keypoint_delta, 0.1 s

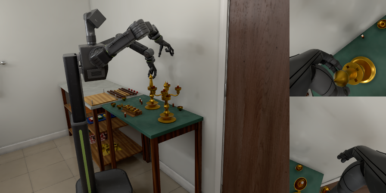R 139 212 1693, 0 100 0, 95 0 31, 81, tips 13 -11 103, 20 89 104, 5 90 105, -8 34 56, -18 33 50. L 27 417 1932, -38 90 -23, -67 -44 -59, 37, tips 13 -14 105, 20 -64 105, 6 -64 106, -8 -34 56, -18 -33 50. Base. Camera 695, -2 29 96, 100 6 0

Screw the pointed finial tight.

R500500500500500500500500500t500500500i500500500m500500500r500500500l500500500 L476500523576501444520498469t500500500i500500500r500500499l500500500 B500500500
